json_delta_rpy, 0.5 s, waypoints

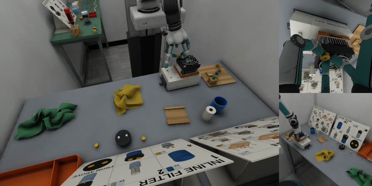R 422 79 151, 20 21 -96, 55 78 29, 24, tips 0 -20 132, 111 -36 131, 12 16 133, -11 16 132, -113 -37 129. Base. Camera 979 -234 578, -64 9 -76, 20 98 -6

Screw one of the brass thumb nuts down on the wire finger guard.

{"arm": {"position": {"x": -0.1, "y": -0.4, "z": -0.4}, "rotation": {"roll": -16.4, "pitch": -5.2, "yaw": 58.0}, "thumb": {"thumb_x": 0.0, "thumb_y": -0.1, "thumb_z": -0.1}, "index": {"index_x": 2.6, "index_y": -1.1, "index_z": -2.8}, "middle": {"middle_x": -0.1, "middle_y": -0.2, "middle_z": -0.5}, "ring": {"ring_x": 0.0, "ring_y": 0.1, "ring_z": 0.1}, "little": {"little_x": 0.3, "little_y": 0.1, "little_z": 0.3}}, "base": {"forward": 0.2, "left": -0.1, "turn_left": 0.0}}
